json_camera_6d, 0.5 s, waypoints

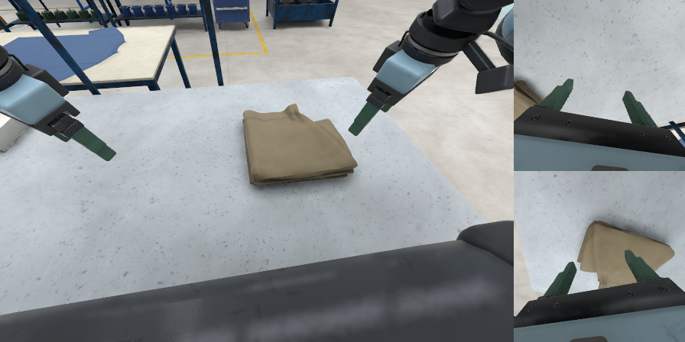R 228 -109 340, 0 44 90, -78 56 -28, 89. L -307 -50 305, -2 46 89, -92 -36 17, 91. Base. Head -8 55. Camera 411, 0 -57 -82
{"right": {"position": [0.228, -0.109, 0.340], "rotation": [0.622, 0.703, -0.343, -0.783, 0.557, -0.277], "gripper": 0.089}, "left": {"position": [-0.307, -0.050, 0.305], "rotation": [-0.398, 0.813, -0.424, -0.917, -0.362, 0.167], "gripper": 0.091}, "base": [0.000, 0.000, 0.000], "head": [-0.142, 0.960]}

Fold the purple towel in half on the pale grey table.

{"right": {"position": [0.228, -0.109, 0.340], "rotation": [0.624, 0.701, -0.345, -0.781, 0.560, -0.276], "gripper": 0.089}, "left": {"position": [-0.308, -0.049, 0.304], "rotation": [-0.398, 0.813, -0.424, -0.917, -0.362, 0.167], "gripper": 0.091}, "base": [0.000, 0.072, -0.003], "head": [-0.143, 0.960]}
